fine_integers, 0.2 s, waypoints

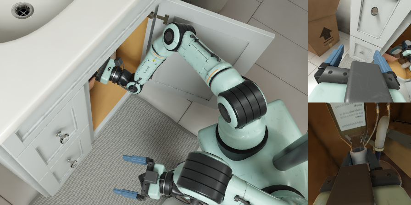R 266 -634 420, 76 -64 14, 65 76 -8, 46. L 273 -139 529, 79 -53 -29, -56 -83 0, 93. Camera 384 41 1500, -27 -35 -90, -93 35 14
26601,-63387,41953,4494,13953,-6358,4615,27325,-13867,52855,21828,-6705,16150,9338

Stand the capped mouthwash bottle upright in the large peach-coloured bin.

28414,-65564,38603,5144,15033,-5862,4038,27320,-13852,52870,21814,-6700,16158,9338
